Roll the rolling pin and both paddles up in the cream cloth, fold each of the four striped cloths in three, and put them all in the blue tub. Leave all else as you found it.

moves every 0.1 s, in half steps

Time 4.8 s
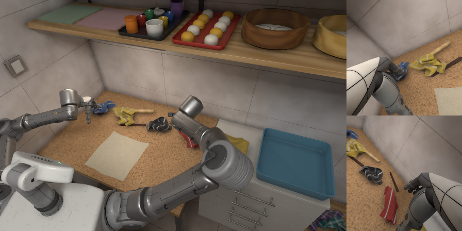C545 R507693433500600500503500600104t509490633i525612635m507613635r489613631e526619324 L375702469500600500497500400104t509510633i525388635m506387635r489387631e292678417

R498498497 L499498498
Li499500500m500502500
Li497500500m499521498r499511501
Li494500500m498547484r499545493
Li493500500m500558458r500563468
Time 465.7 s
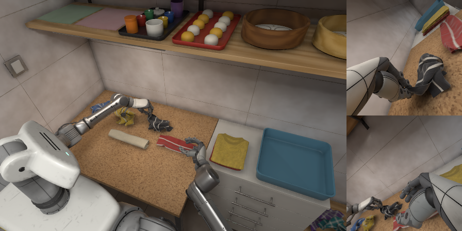C545 R502705409427530562565500576035t514525634i526576635m507576635r489543571e547709276 L449734500527593525405530492000t517459636i527447635m507448636r489454561e359693419

L500470491t502486496
L499482494t502486496
Lt502486496
Lt502486496
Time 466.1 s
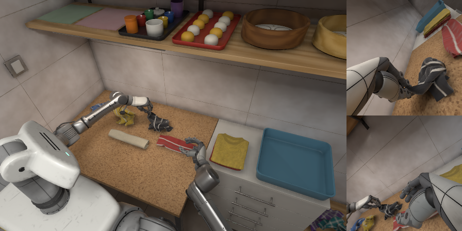C545 R502705409427530562565500576035t514525634i526576635m507576635r489543571e547709276 L449731500527593525405530492000t517459636i527447635m507447636r489454561e357692419

Lt502486496
L499496498t502486496
L501488497499496498500t502486496
L500478496496492498500t502486496
L501468493495490496500t502486496
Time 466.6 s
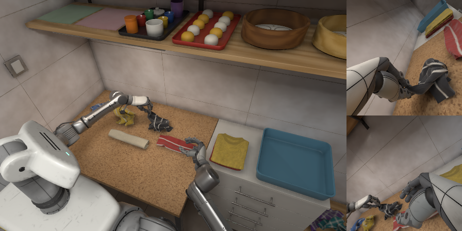C545 R502705409427530562565500576035t514525634i526576635m507576635r489543571e547709276 L449729499528593524406531489000t517459636i527447635m507447636r489454561e356692419

L501458493495488496500t502486496
L503450489494486494500t502486496
L504446486493486492500t502486496
L503442485494486490500t502486496
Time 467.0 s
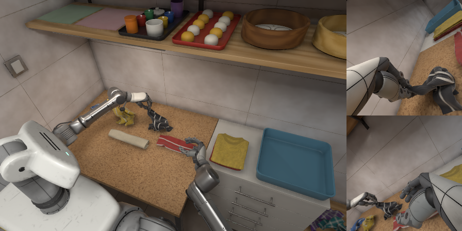C545 R502705409427530562565500576035t514525634i526576635m507576635r489543571e547709276 L450719498529593523408534478000t517459636i527446636m507448636r489454561e354692418

L503440485494486490500t502486496
L503440485494484490500t502486496
L505440484496484489500t502486496
L506440483496486489500t502486496
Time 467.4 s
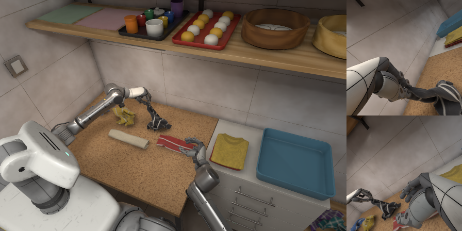C545 R502705409427530562565500576035t514525634i526576635m507576635r489543571e547709276 L451709495533592523413539468000t517459636i527446636m507448636r489454561e351693417

L505438481496488489500t502486496
L505438481497488486500t502486496
L504434479499486482500t502486496
L503432477502488478500t502485495
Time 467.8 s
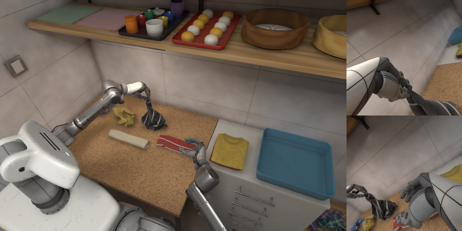C545 R502705409427530562565500576035t514525634i526576635m507576635r489543571e547709276 L452696492539589524421546459000t517459636i527446636m507448636r489454561e351694416

L503430477505488476500t502485495
L506430474507488475500t502483494i497508497m499507496
L507432471509490474500t502482494r500500499
L507432471509490474500t502480493i497509497m499508496
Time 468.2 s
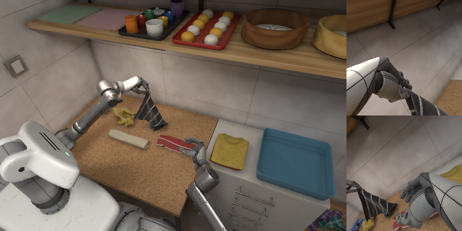C545 R502705409427530562565500576035t514525634i526576635m507576635r489543571e547709276 L454679487553579532435561455000t517459636i527447636m507448636r489454561e353700412

L508436470508490477500t503478492i496510496m499509495
L509440467506488483500t503476491i496510496
L510442465506488490500t503476491
L511446459504488495500t503476491
